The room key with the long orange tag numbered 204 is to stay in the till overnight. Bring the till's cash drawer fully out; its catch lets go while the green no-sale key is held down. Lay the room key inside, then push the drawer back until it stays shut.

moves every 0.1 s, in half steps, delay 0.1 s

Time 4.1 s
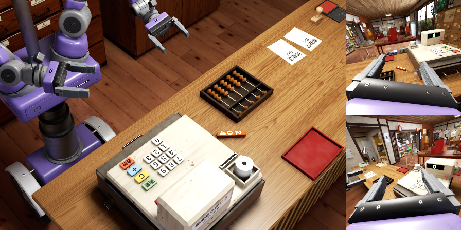C549 R446730480600507495495497400094e332687516 L510754553557507418421531447094e437688616

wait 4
Le501502509
hold
hold
Le499502508
hold
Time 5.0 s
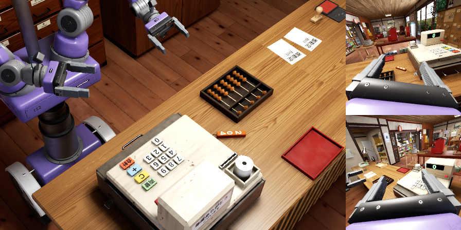C549 R446730480600507494495497400094e332687516 L510754553557507418421531447094e437688617

hold
Le500504511
hold
Le501504513
hold
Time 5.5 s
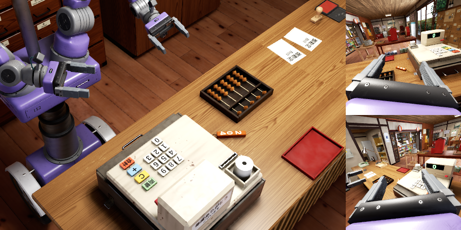C549 R446730480600507494495497400094e332687516 L510754553557507418421531447094e437689619

Le501504515
R500500500500500500460 L502500501500500500462e498508521
R503504497501500503460 L502502494499498502500e503504510
R508508490500502504460 L508508490500494504500
R518520477502504507500 L520516476502490511500
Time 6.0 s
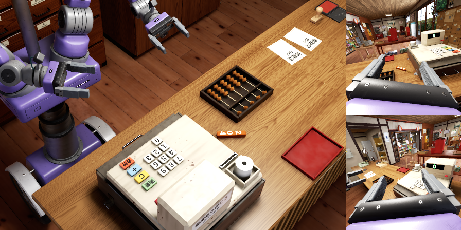C549 R446730479600508494495497400094e332687516 L511754553558507419421530447094e437691623

R527532463503508514460 L534524462502482518500
R535542449505510519460 L542532452500476522500
R542550441508512523460 L544536446501474524500
R546556436508514524460 L547536445501472526500
R546554436507514526460 L547536445500472528500
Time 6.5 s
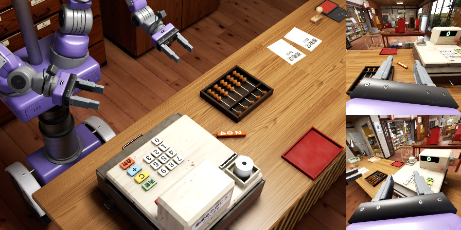C549 R454740469597522488487500401051e342688509 L520761543569518430427518434056e443689607

R543552439507512526463 L544540448502472529500e500504384
R539550442506512524500 L540538451501474524500e471510341
R538548442507512522500 L538530451500476522500e453524327
R538548442507512522500 L540526451500474522500e455538350
R539548442507512522500 L542528452501474524500e472544384
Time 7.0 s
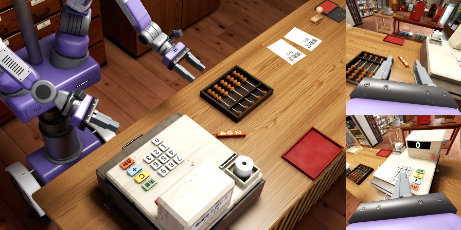C549 R466754452587545479476502403000e358694499 L532771528577537448443502418056e441692572

R544552442508514524500 L543534450501472524500e492546415
R544554442508514524500 L545538449501472526500e511546438
R545552445506512524500 L542540446501472526500e526544454
R544552446505510519500 L542538448503472527500e541544471
R544548459504508512500 L541542449503474527500
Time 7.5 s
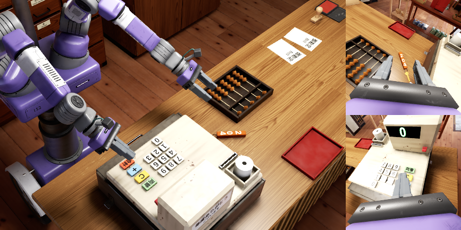C549 R478769436572564474465501406000e386703500 L544781514577555468467492406056e440704550

R541544466503506510500 L542546458501472526500
R541538473 L538552468500474523500e575554501
R537536478501502503500 L534552479500478522500e573556507
R527526485500502500500 L525540490501484515500e555546508
R516516491 L512528496501492509500e533530509
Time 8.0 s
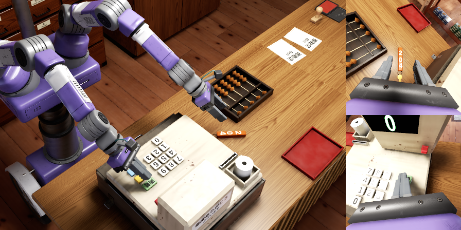C549 R489780427565571472461500408000e403720497 L554794503567573487494488401056e459719548

L504512500
R502500501
L500498500498500499500
hold
hold
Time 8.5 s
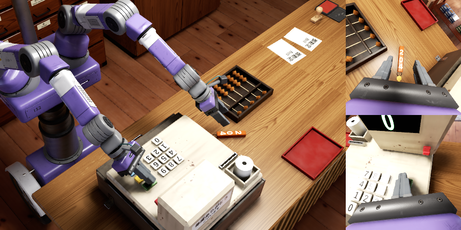C549 R492783426565571472460500408000e405724496 L556798503565576489498488401056e463723549

R500510500
R498520499
R499524497
R499522497
hold
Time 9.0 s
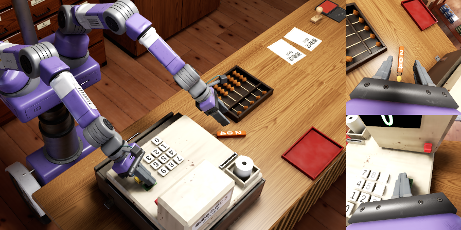C549 R492785426565570472460500408000e405724496 L556798503565576489498488401056e463722549

hold
hold
hold
hold
hold
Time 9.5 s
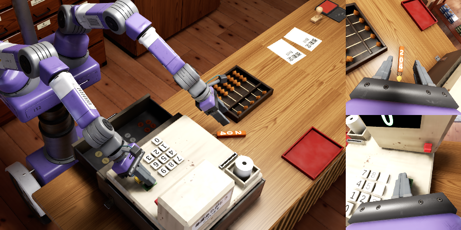C549 R492785426566570471460500408000e404724496 L556798503565576489498488401056e463722549

R497512507500498504500 L506510496502500501486
R492504521499496508500 L510522495
R482490547498490512500 L517540496500500500500e525530501
R476474568494484515524 L521550495e534540507
R466472583491480518500 L520552497e531544503
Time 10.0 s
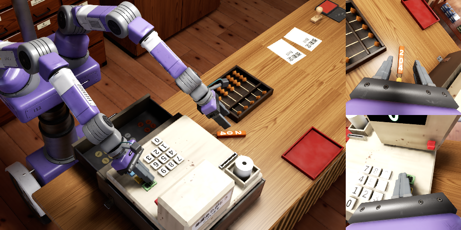C549 R490784430564572473464497407000e404720499 L558803502564576490498489401049e466726549

R456486590489476522500 L517548496e523542500
R451502593489474522500 L515542495
R448514591489474524500 L511540498
R447518593489474524500 L509532499
R447518593487474523500 L507522498500500500460
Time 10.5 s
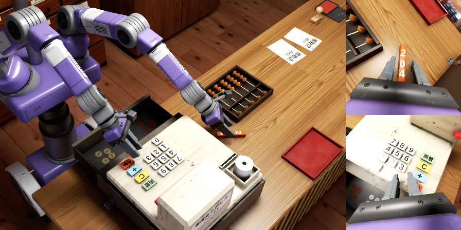C549 R478782454555581478487482402024e396703513 L563816502564576490498488401042e472738549

R447518593487474523500 L503512499500500500460
R448520591489474524500 L500506500500500500460
R448518591489474524500 L500500500
R448518591489474524500 L500498500500500500468
R448518591487474523500 L499500502
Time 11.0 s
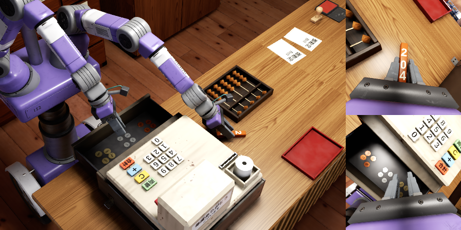C549 R464787480542588480516471406024e389694529 L564819501564576490498488401022e473741548

R448518589487474523500
R449518588489474524500
R451522582489476524500
R463536563489476524500
R479550543489476522500
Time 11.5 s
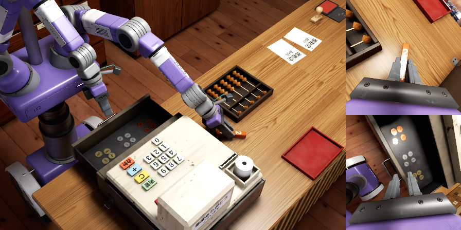C549 R449792504528593478545467417024e383691548 L564819502564576490498488401019e473741548

R491560522490476520500
R499562508491478518500
R504556500493486512500
R507546494496494505500
R505536493
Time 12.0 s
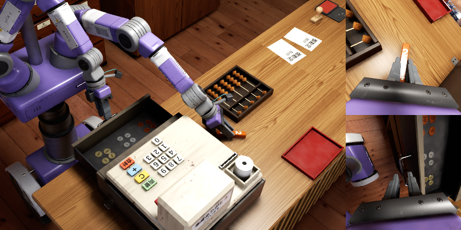C549 R447808510517595473566469431024e393698554 L564819502565576490498488401019e473741548

R505526493
R501514496
R501504498
hold
R500498500500500500476
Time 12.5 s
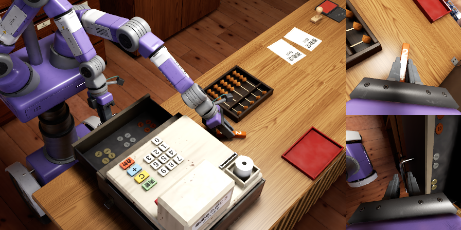C549 R447814508517595473566469432024e398701552 L564819502564576490498488401019e473741548

hold
R500500500
hold
hold
hold
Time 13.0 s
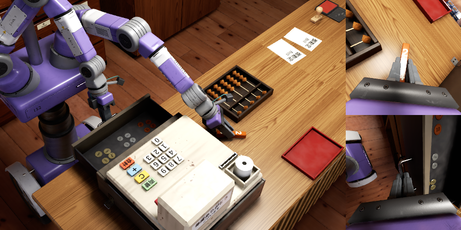C549 R448813508517595473567468433008e398701552 L564819501564576490498488401019e473741548

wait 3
Le507500509
Le512500518
hold
Le513502516
Re498496489
